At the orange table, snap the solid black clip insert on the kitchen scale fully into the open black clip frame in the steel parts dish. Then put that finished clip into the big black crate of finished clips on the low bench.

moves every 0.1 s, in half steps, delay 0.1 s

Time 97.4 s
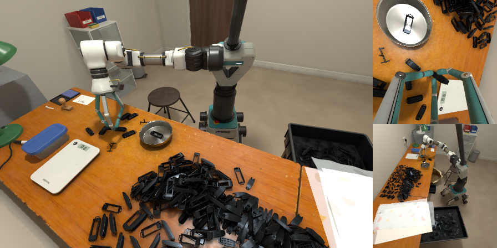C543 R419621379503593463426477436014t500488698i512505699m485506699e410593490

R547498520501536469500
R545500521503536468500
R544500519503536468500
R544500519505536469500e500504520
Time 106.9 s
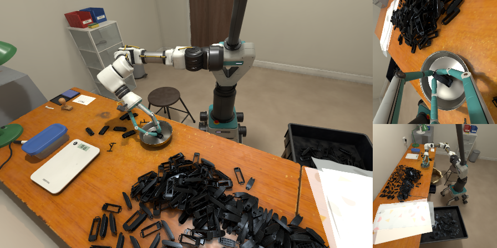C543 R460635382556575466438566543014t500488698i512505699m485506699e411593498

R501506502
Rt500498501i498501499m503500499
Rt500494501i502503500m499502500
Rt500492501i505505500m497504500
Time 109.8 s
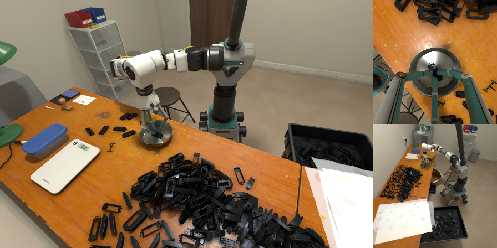C543 R459634384500600500400500498014t500486699i512507700m488507700e414593457

R497504503
R497506503t500505500i495498500m505497500
R501506502t500505500i495497500m505498500
R503506501t500505500i496497500m505498500
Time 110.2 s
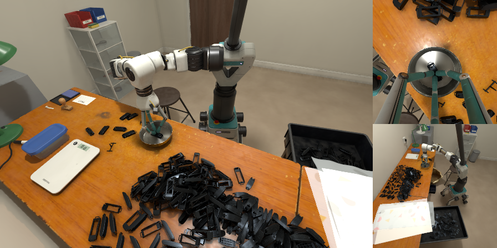C543 R458635384500600500400500498003t500492699i507505700m493504700e413593458

R503508503t500505500i496497500m504498500
R502510504t500504498i494496497m506496497
R502512504t500506498i493495497m507495497
R503516501t500510496i487492494m513492494
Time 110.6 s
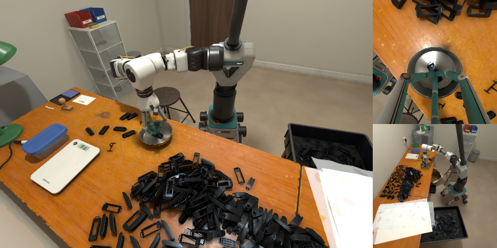C543 R458637384500600499400500498000t500495699i505503700m495503699e413593459

R503520501t500515494i481489491m519489492
R503526501i480489491
R503528501
R503528503
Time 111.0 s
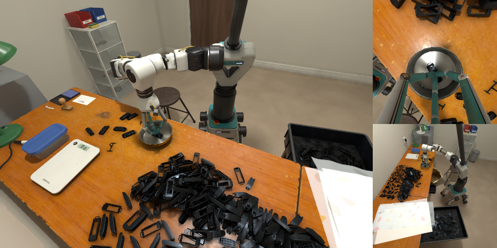C543 R458637384500600499400500498000t500496699i504503699m496503699e413594459

hold
hold
R502506504
R502488504504500498500i482489492m518489493
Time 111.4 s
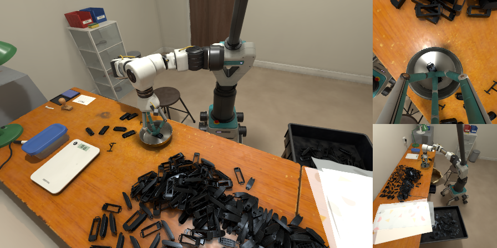C543 R458637384500600498400500498000t500496698i504503699m496503698e413594459

R502484504501504493500t500505497i490494495m509494495
R502482504499512487500t500490500i506503499m494503499
R500484504495520480500t500480501i516509500m483509500
R499490503493528475500t500481501i517510501m483510501
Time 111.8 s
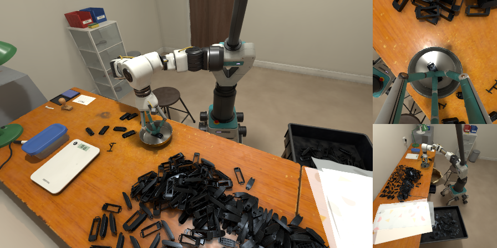C543 R458635384506600499400506504011t500486699i510506698m490505698e413594461

R497492503493532470500
R497492503492534468500
R497494503492534468500
R499496503491534467500
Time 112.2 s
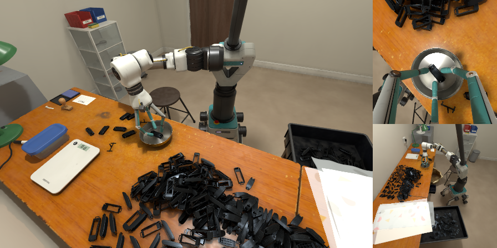C543 R459634384522597491405524522037t500475699i522513699m478512699e411594471

R498494501491536467500
R499494503492534468500
R499496503494528472500
R499496503494522478500
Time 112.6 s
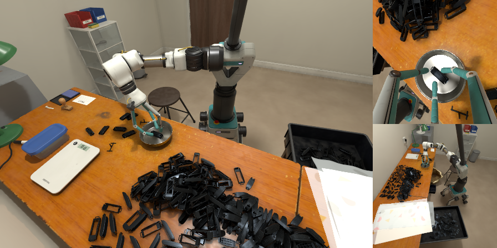C543 R459634383536592482416540537037t500475699i522513699m478512699e410594480

hold
hold
hold
hold
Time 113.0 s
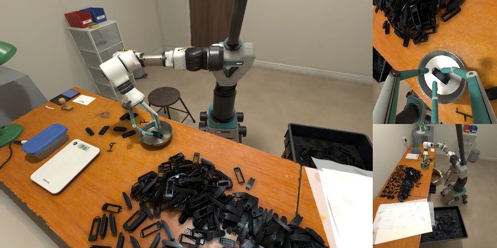C543 R459633383541588477422547542037t500475699i522513699m478512699e410594486

hold
R503514503500502500500
R506528504502502499500
R506532504
R503524503
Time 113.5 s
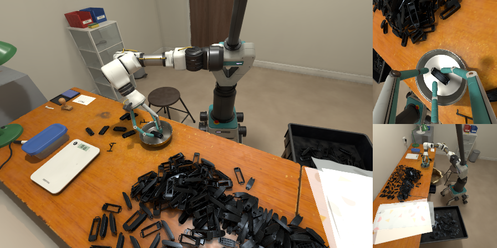C543 R460637383541588477423547543037t500475699i522513699m478512699e410595487

R503514501
hold
hold
Rt500502500i498500500m502500500
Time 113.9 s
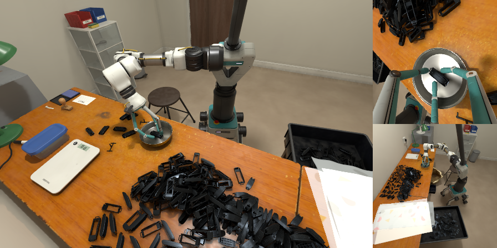C543 R460639383541588477423547543037t500475699i521512699m478512699e410595487

Rt500504501i496499501m504499501
hold
Rt500505500i496499500m504499500
Rt500506499i496498500m505498500
Rt500506500i496498500
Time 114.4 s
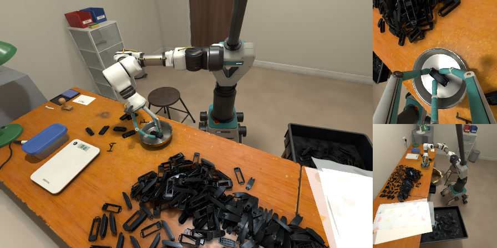C543 R460639383541588477423547543025t500481699i517509699m483509699e410595487

R503498503t500505500i500501500m500501500
Rt500504500
Rt500505500
Rt500505500
Rt500505500
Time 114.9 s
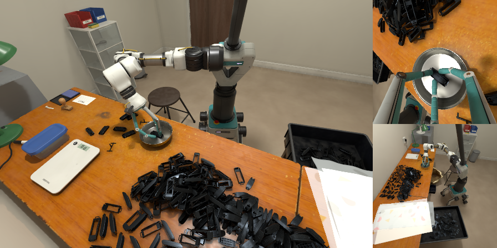C543 R460639383541588477423547543020t500489700i517509699m483509699e410595487

Rt500501499i499500500m501500500
Rt500504498i493497498m507497498
Rt500506497i491495497m510495497
Rt500506498i491495497
Ri491496497m509496497
hold
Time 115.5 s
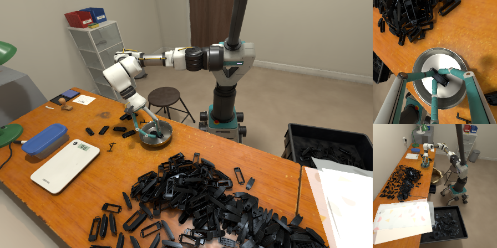C543 R460639383541588477423547543016t500492698i516508699m484508699e410595488

Rm509496497
Rt500504499
Ri490497497
hold
hold
Rm510496497
hold
Rm510497497
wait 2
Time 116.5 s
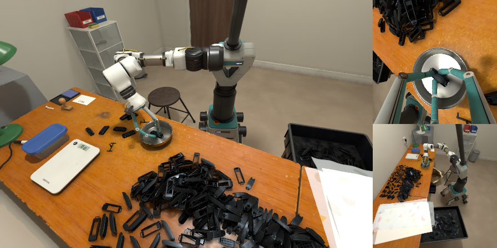C543 R460639383541588477423547543016t500492698i516508699m484508699e410595488

hold
Rt500503499
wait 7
Ri489497497
Rm511497497
hold
hold
hold
Rt500503500
hold
hold
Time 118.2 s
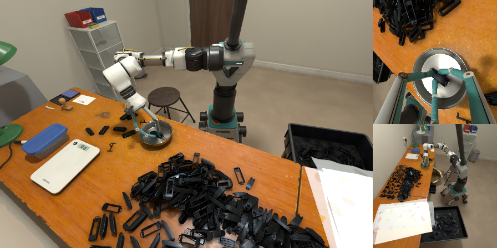C543 R460639383541588477423547543016t500492699i516508699m484509699e410595488

hold
Ri489498497
hold
Rt500502499
hold
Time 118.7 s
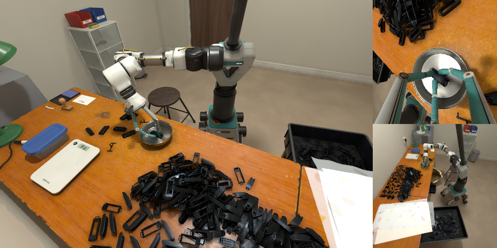C543 R460639383541588477423547543016t500492699i515509699m484509699e410595488

hold
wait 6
Rm512497496e500494500
hold
Ri489497497m511498497
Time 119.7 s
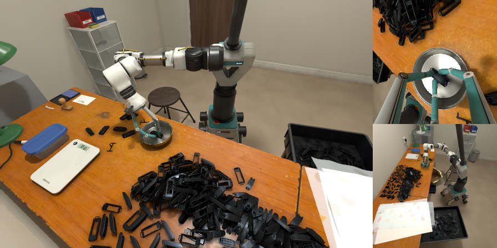C543 R460639383541588477423547543016t500492699i515509699m484509699e410594488

hold
Re501502497
Re501502497
Re501502497
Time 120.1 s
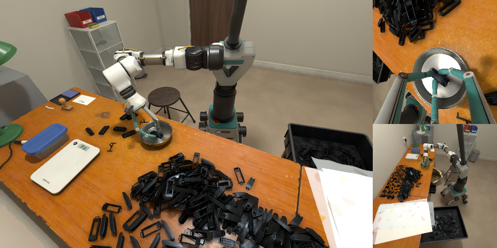C543 R460639383541588477423547543016t500492698i515509699m485509699e410594488

Re501502497
Re501502497
Re501502497
Re501500497
Re501500497
Re501500497
Re501500497
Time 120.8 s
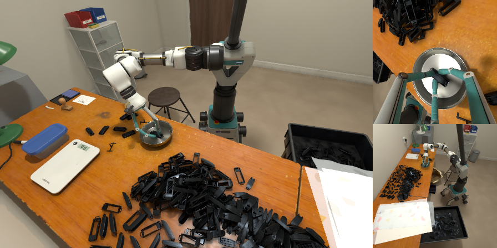C543 R460639383541588477423547543016t500492698i515509699m485509699e410594488

Re501500497
Re501500497
Rm511497497e501500497
Re501500497
hold
Rm511497496
Re501502497
R503490501e500502496
R503478501500502500500m511497497e499502494
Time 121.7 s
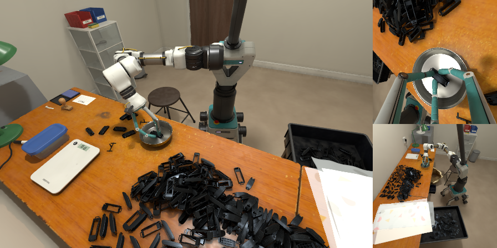C543 R460639383541588477423547543016t500492698i515509699m485509699e410594488

R503452501500508500500i489498497e501500493
R503426503498516501500e501498493
R503398505500528500500e500496491
R504382505500538500500
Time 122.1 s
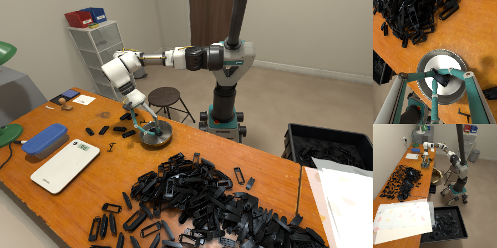C543 R460631383540588475426547547015t500493698i515509699m485509699e410594487

R504384505500544500500
R507400506500544500500
R506434504500532500500
hold
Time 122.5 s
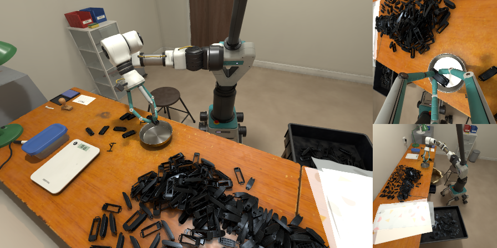C543 R460614383534588467437547562015t500493698i515509699m485509699e410592485

hold
hold
hold
hold
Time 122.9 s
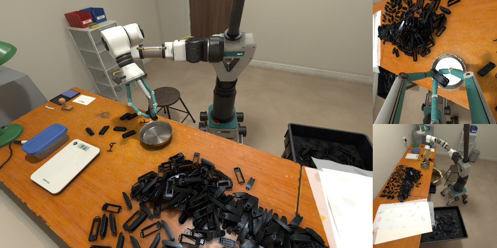C543 R460610383532588465442548566015t500493698i515509699m485509699e411582489

hold
hold
hold
hold
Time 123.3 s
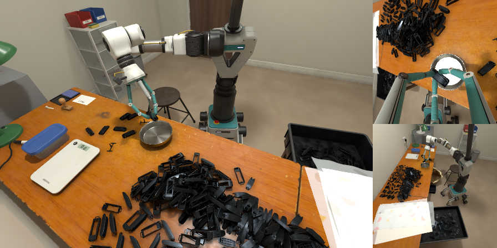C543 R460611383531588465442547567015t500493698i515509699m485509699e411578491

R502492504
R502492504
R502490504
hold
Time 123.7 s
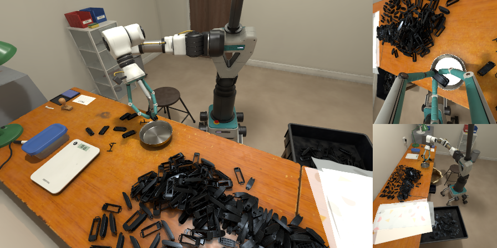C543 R460610383531588465442547567015t500493698i515509699m485509699e411578491

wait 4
Ri489497497
hold
hold
hold
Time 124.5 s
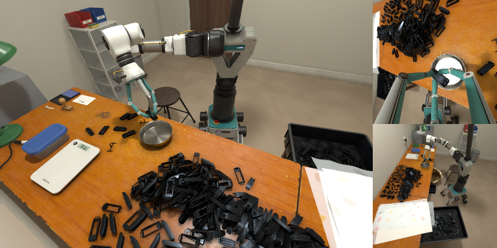C543 R460610383531588465442547567015t500493698i515509699m485509699e411577491

hold
hold
hold
hold
Rm511498497
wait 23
B498503503
B494508511
B487516521
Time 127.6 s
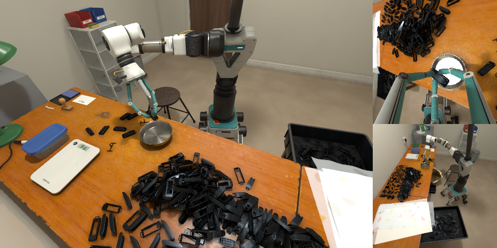C543 R461610383532588465442547566015t500493698i516509699m485509699e411577491

B481524532
B474532542
B469538551
Rm511497497 B464543558
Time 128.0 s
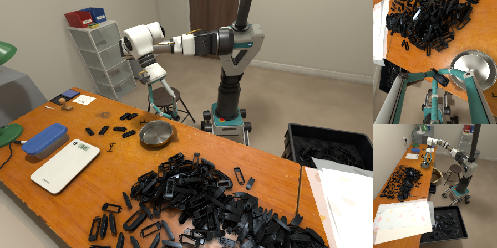C543 R492610381536588469433547558015t500493698i516509699m485509699e430577481

B460546564
B456549569
B454551572
B454552574
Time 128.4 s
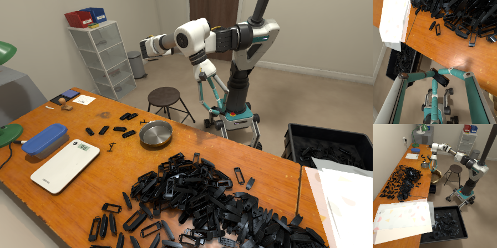C543 R536609386540588476425547546015t500493698i516509699m485509699e453577475

B455552573
B456551571
B458548567
B462544561
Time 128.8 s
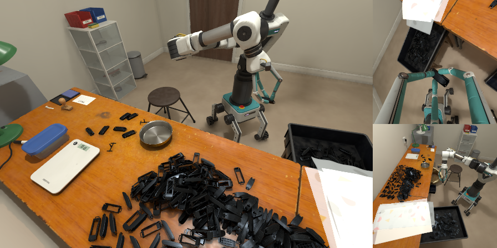C543 R587609402544588485417547530015t500493698i515509699m485509699e487577471

B467539554
B472533545
B478526536
B484519526
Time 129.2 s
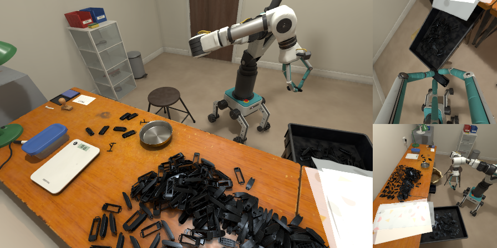C543 R623609421546588492413547515015t500493698i515509699m485509699e517578474

B491511515
hold
hold
hold
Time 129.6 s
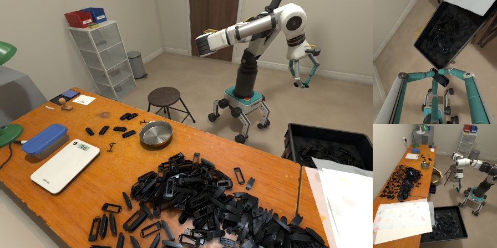C543 R628610424547588493413547513015t500493698i515508699m485509699e521578475

hold
hold
hold
hold
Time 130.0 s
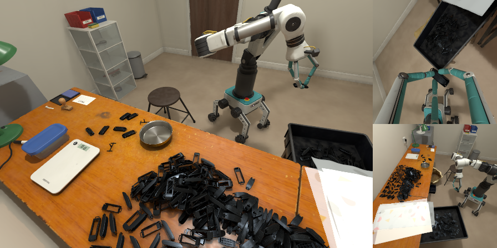C543 R628610424547588493413547513015t500493698i515508699m485509699e521578475

hold
hold
R502496504500500500500
hold
hold
R499498503
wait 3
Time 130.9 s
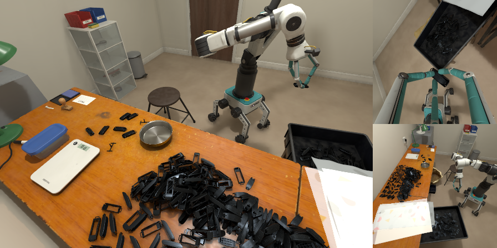C543 R628610424547588493413547513015t500493698i515508699m485509699e521577475

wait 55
R503498503
R508502503500498500500
R512506501
R512510501500496500500
R512510501
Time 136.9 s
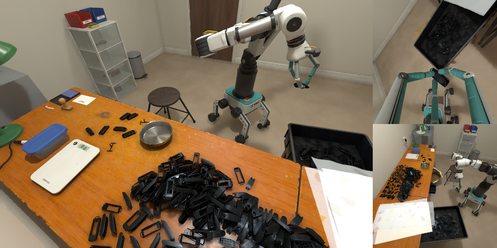C543 R629610424547588494413547513015t500493698i515509699m485509699e522577474

R512510501
R514510502498498501500
R518514501498496501500
R539538500500492500500
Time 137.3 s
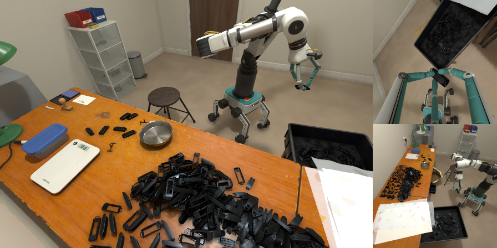C543 R631613424547588495413547511015t500493698i515508699m485509699e522578473

R563566498500486500500
R582590496500482500500
R586602496498482501500
R584604497497484499500e551496457
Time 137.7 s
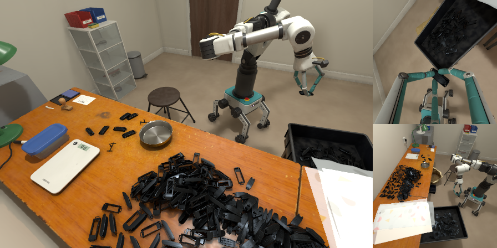C543 R640622423547588498412547505015t500493698i515508699m485509699e527579468

R580608496497486499500
R575610496497488499500
R571616496499490498500e565456459
R565620499499490498500e568460460
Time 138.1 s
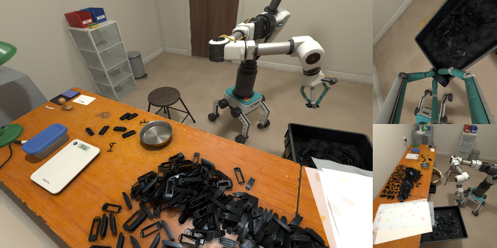C543 R654641422547588502412547497015t500493698i515508699m485509699e537579460

R559620495497492499500e572468460
R553632495498494501500e572502460
R547632498e569528464
R542630500e565540468
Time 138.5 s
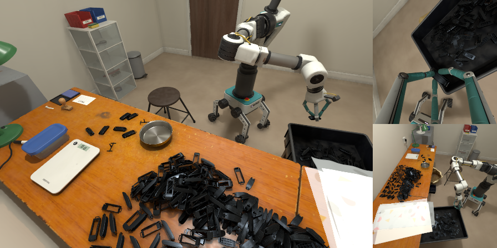C543 R666665421546588505412547492015t500493698i516508699m485509699e551576451

R536626501497498499500e562546472
R527610501e552544478
R519588502e542538485
R510552502
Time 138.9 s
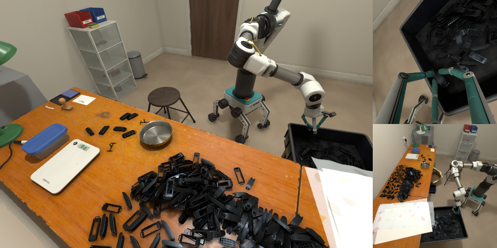C543 R672686420546588505412547490015t500493698i515508699m485509699e561582447

hold
R501506502
R501498502
hold
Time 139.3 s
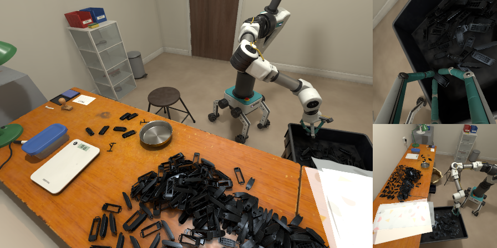C543 R673691420547588505412547490015t500493698i515508699m485509699e562584447

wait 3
R501500502
R501502502
hold
hold
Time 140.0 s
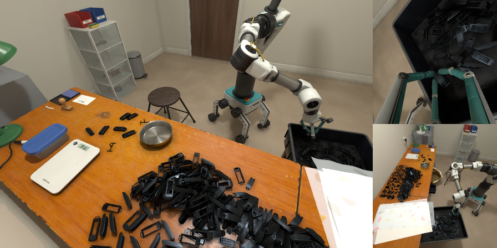C543 R673691420547588505412547490015t500493698i515508699m485509699e562584447

hold
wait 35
R496514502
R495534503502500499500
R495558503
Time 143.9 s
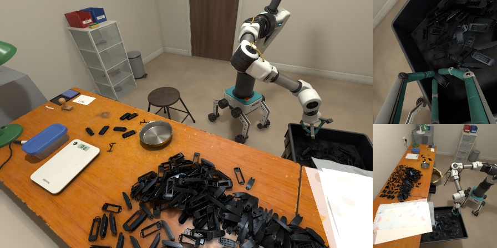C543 R672693420547588504412547490015t500493698i515508699m485509699e562584447

R497572503e527532492
R499568503
R501554502
R501536502
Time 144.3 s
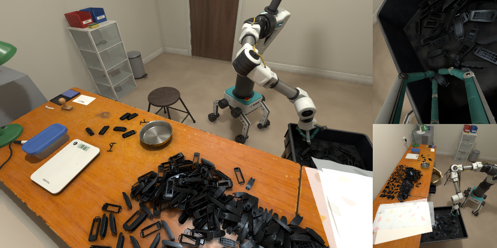C543 R672705420547588506412547491015t500493698i515508699m485509699e565589446

R501522502
R499512503
R499504503m511498497
hold
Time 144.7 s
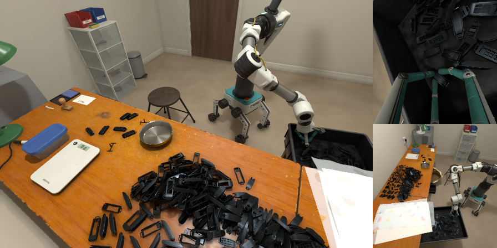C543 R672709420547588505412547491015t500493698i515508699m485509699e567592445

hold
hold
hold
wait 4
Ri490498497m510498497
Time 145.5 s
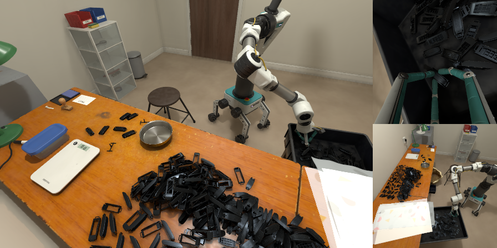C543 R672709420547588505412547491015t500493698i516509699m485509699e567592445

Rt500501500i495499499m504499499
Rt500499500i501500500m499500500
Ri501501500m499501500
Rt500498500i502501500m499501500
Rt500497500m499501500
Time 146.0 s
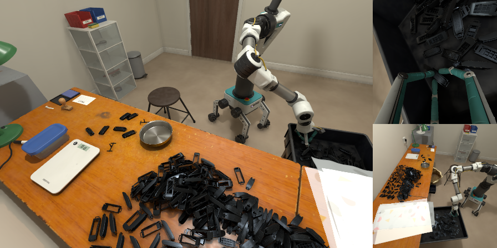C543 R672709420547588505412547491018t500492698i517509699m483510699e567592445

Rt500496500i503502500m497502500
Rt500486500i507505500m492505500
Rt500486501i506504500m494504500
Ri503502500m497502500
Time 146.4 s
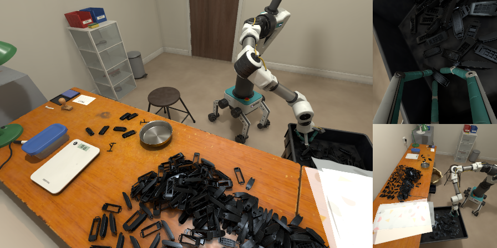C543 R672709420547588505412547491033t500482699i522513699m478513699e567592445

Ri500500501
R499490503t500499500
R500478504
R502454504i499500500m502499501
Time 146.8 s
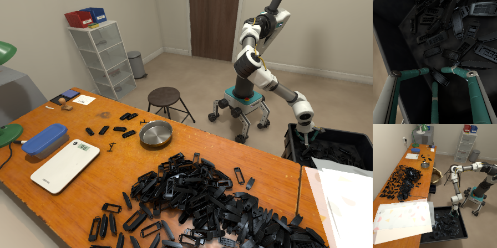C543 R672708420547588505412547491040t500475699i523513700m476514699e567591445

R502428504t500498500i500501499m500500501
R498400501t500494500i504503499m496502500e474458505
R494378501t500499500i501500500m499500500e465448510
R487368501t500495500i505502500m496502500e460446514
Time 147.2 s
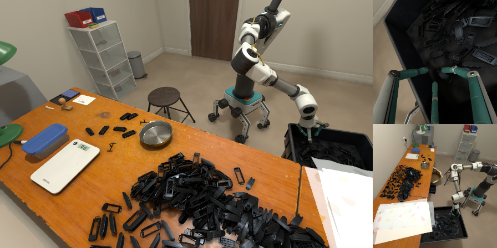C543 R672696420547588505413548491045t500471699i525515699m475514700e563587446

R481366502t500498500i501500500m499501500e455452516
R478380501501500502500t500492500i506504500m494504500
R480400500t500489500i509506500m490506500
R486432502t500488500i511506500m489506500
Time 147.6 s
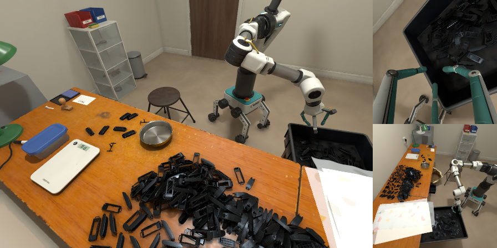C543 R669675420547588505412547491054t500466699i529517699m471517700e555578449

R493462503m493504500
Rt500497500
hold
hold
